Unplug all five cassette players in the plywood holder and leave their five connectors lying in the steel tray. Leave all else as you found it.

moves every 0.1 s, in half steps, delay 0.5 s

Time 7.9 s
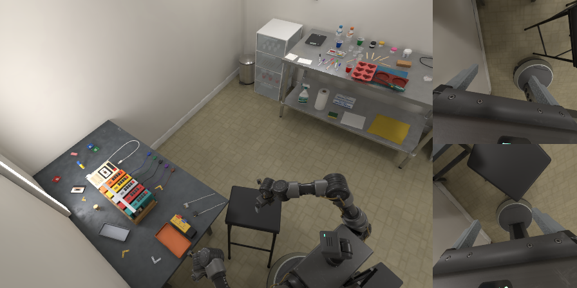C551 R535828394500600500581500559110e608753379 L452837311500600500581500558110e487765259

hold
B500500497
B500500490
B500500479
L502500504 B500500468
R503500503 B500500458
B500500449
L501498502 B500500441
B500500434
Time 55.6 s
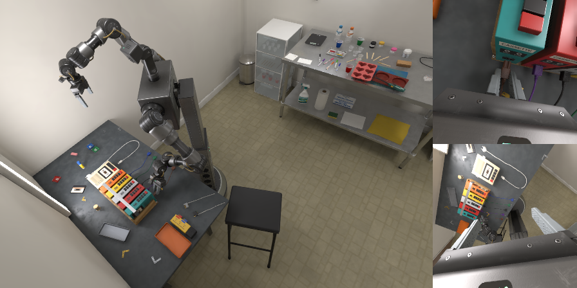C551 R289715519500600500491500600110e338640574 L357864441470587460421500561019e440799454

L537478484509538485500
L532482488508538483500
L529486487507538482500
L527488488506538480500e380408393
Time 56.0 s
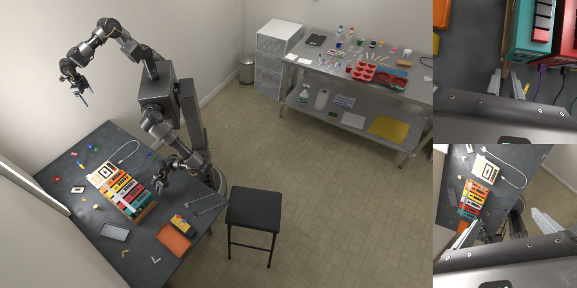C551 R289715519500600500491500600110e338640574 L364857436465588467428498570019e448784434

L525488487504540481500e361414404
L521484484504538481500e362420426
L516480482504538481500
L513476479505536478500
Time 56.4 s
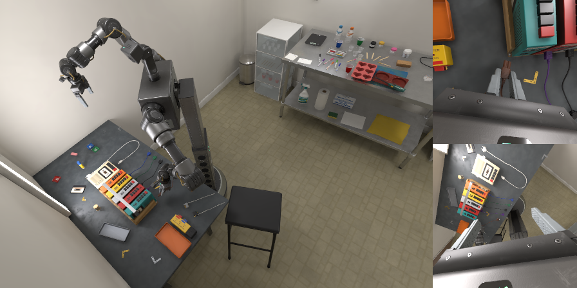C551 R289715519500600500491500600110e338640574 L372852433466592480447499585019e439761403

L509470476507536477500
L505464472509536476500
L499456468511534475500
L493446464512530473500
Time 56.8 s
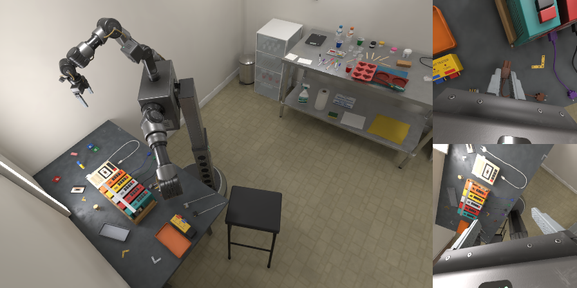C551 R289715519500600500491500600110e338640574 L376850430474596492471501596019e416745385

L484430459514528472500
L475418459514526472500
L463408455514524476500
L456402454511522486500
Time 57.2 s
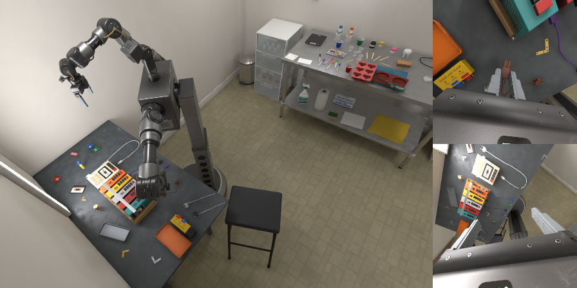C551 R289715519500600500491500600110e338640574 L378844426488599501495499600019e396729378

L446404447506520499500
L442412443503518512500e492390547
L439424435500520524500e521408537
L439438431499520531500e542430525
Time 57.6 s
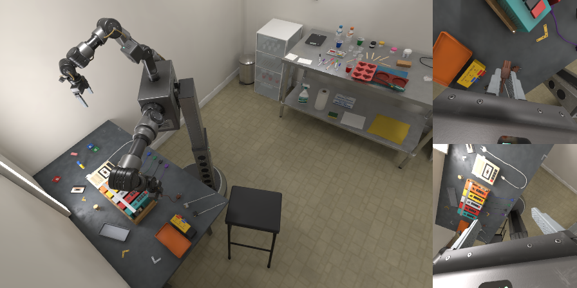C551 R289715519500600500491500600110e338640574 L376832418507599510514489598019e375707380

L439450431497520537500e556454512
L445462435495518537500e561474504
L446470437494518540500e559490496
L446476438496516539500e557502490
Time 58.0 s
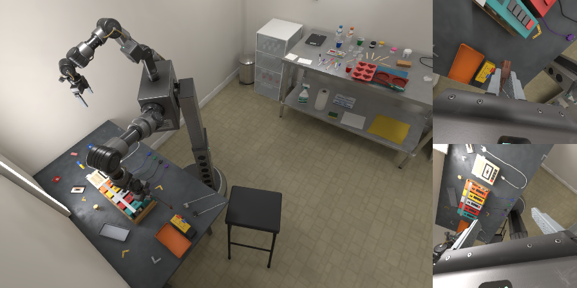C551 R288715519500600500491500600110e338640574 L366813408512598514527484595019e366683389

L447480436496514539500e553514487
L450482432496514539500e552524484
L450486428494512542500e549534478
L450486422493510543500
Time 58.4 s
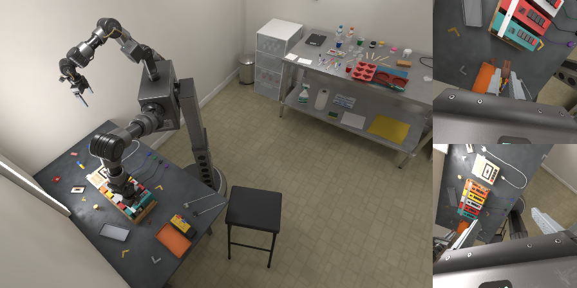C551 R289715519500600500491500600110e338640574 L355802394491599511542494590019e375672393

L450490417494508542500
L450492413494508542500
L450496413493506538500
L452500416491504535500
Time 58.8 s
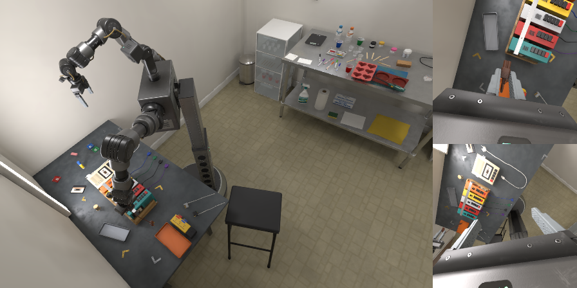C551 R289715519500600500491500600110e338640574 L344798382466594511551509585019e386674391

L456504425489502529500
L463506436489502525500
L464508444489500520500
L465510450488498518500
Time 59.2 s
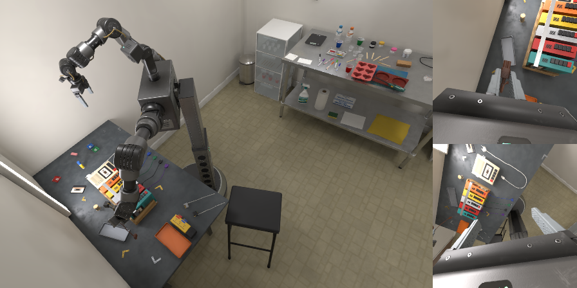C551 R289715519500600500491500600110e338640574 L335796365442581510552527581018e394684385

L469514459489496516500
L475514467490498513500
L485510480494498507500
L492504492
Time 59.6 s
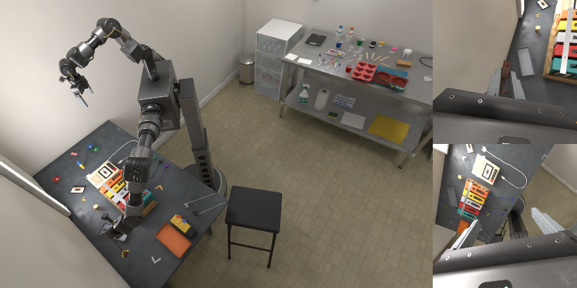C551 R289715519500600500491500600110e338640574 L326796350427568507547542577019e397699381

hold
hold
hold
hold
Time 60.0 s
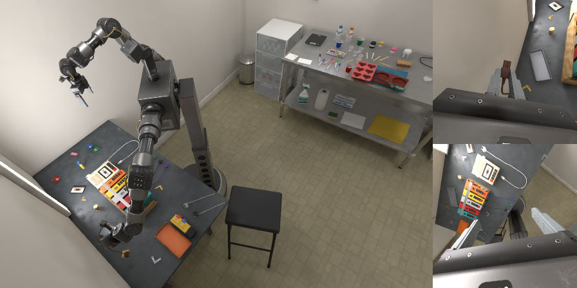C551 R289715519500600500491500600110e338640574 L320799341420560503542552575019e397710379

hold
hold
hold
hold
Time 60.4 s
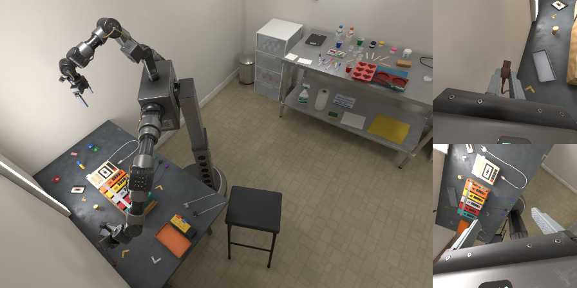C551 R289715519500600500491500600110e338640574 L319799340419559501540553574019e396712379

hold
hold
hold
hold
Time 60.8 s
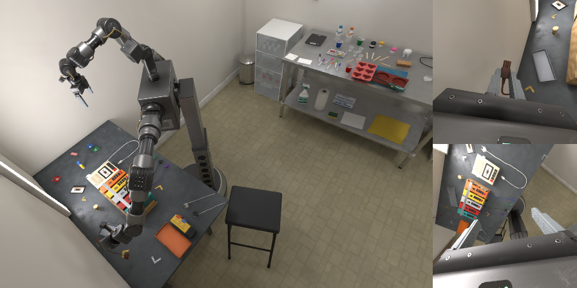C551 R289715519500600500491500600110e338640574 L319799340420559501541553574019e396711379

hold
hold
hold
hold
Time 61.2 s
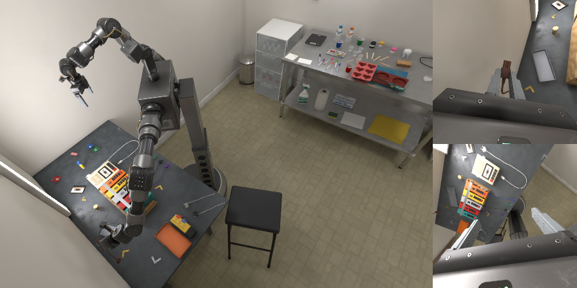C551 R289715519500600500491500600110e338640574 L319799340420559501541553574019e396711379

hold
hold
hold
hold
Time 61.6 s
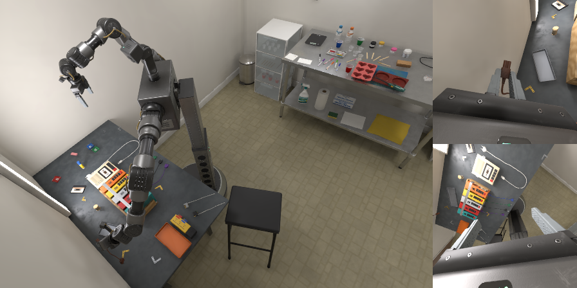C551 R289715519500600500491500600110e338640574 L319799340420559501541553574019e396711379

hold
hold
hold
hold
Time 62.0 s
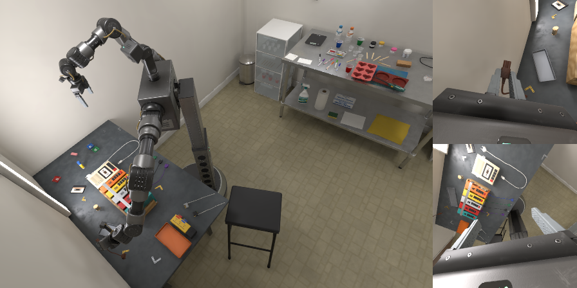C551 R289715519500600500491500600110e338640574 L319799340420559501541553574019e396711379

hold
hold
hold
hold
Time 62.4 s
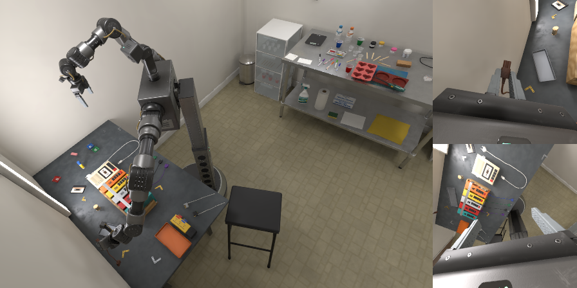C551 R289715519500600500491500600110e338640574 L319799340420559501541553574019e396711379

hold
hold
hold
hold
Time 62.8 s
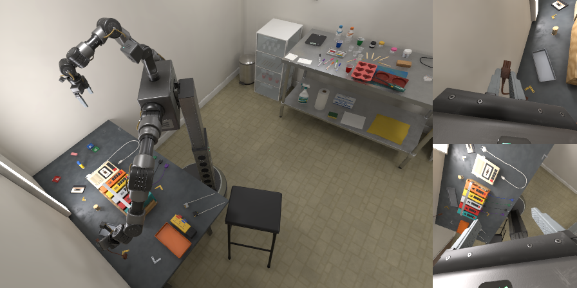C551 R289715519500600500491500600110e338640574 L319799340420559501541553574019e396711379

hold
hold
hold
hold
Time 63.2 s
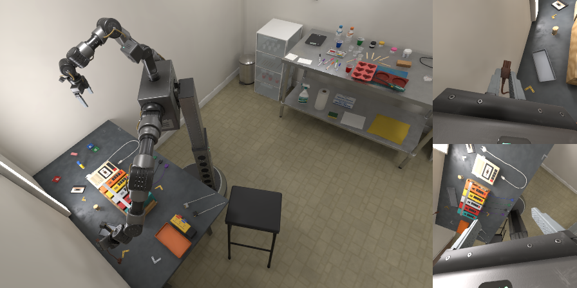C551 R289715519500600500491500600110e338640574 L319799340420559501541553574019e396711379

hold
hold
hold
hold
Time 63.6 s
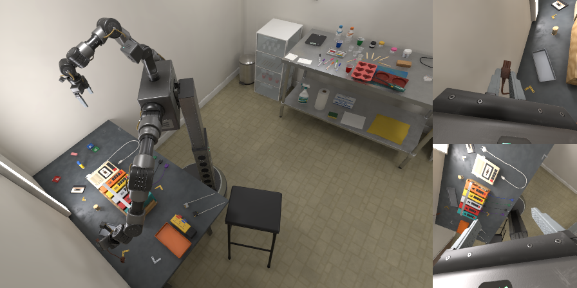C551 R289715519500600500491500600110e338640574 L319799340420559501541553574019e396711379

hold
hold
hold
hold
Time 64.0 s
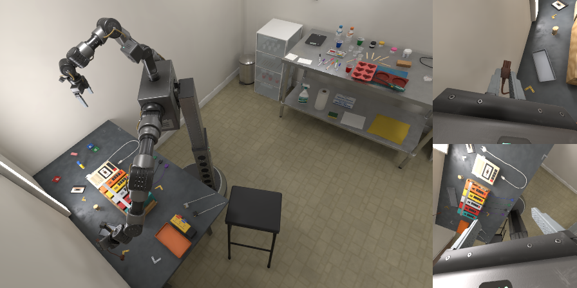C551 R289715519500600500491500600110e338640574 L319799340420559501541553574019e396711379

hold
hold
hold
hold
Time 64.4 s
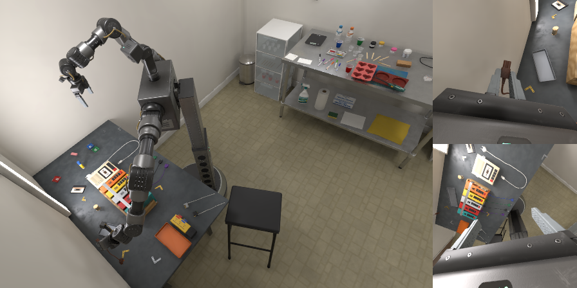C551 R289715519500600500491500600110e338640574 L319799340420559501541553574019e396711379

hold
hold
hold
hold
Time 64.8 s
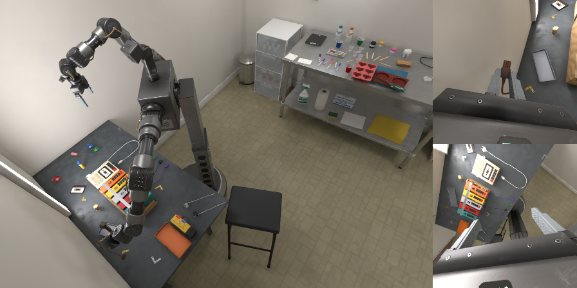C551 R289715519500600500491500600110e338640574 L319799340420559501541553574019e396711379

hold
hold
hold
hold
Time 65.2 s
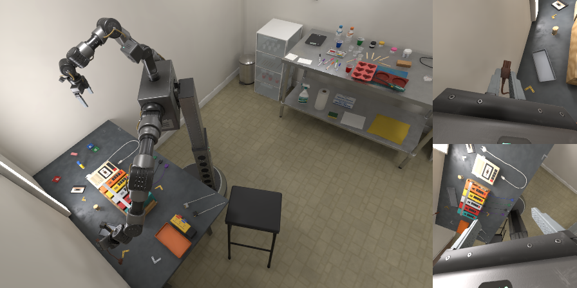C551 R289715519500600500491500600110e338640574 L319799340420559501541553574019e396711379

hold
hold
hold
hold
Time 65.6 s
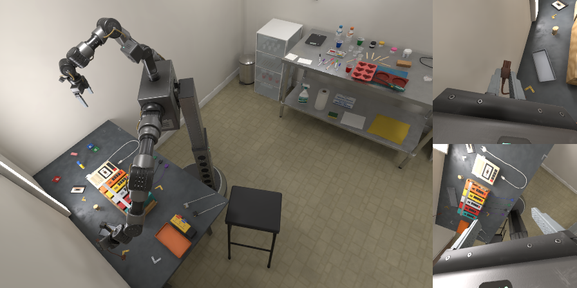C551 R289715519500600500491500600110e338640574 L319799340420559501541553574019e396711379

hold
hold
hold
hold
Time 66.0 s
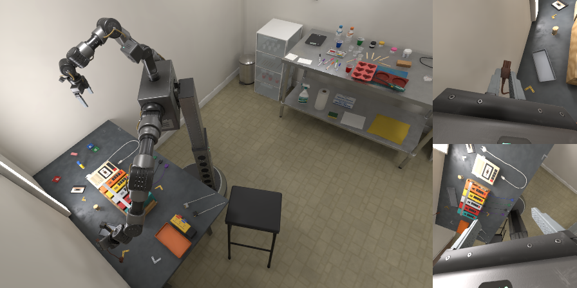C551 R289715519500600500491500600110e338640574 L319799340420559501541553574019e396711379

hold
hold
hold
hold
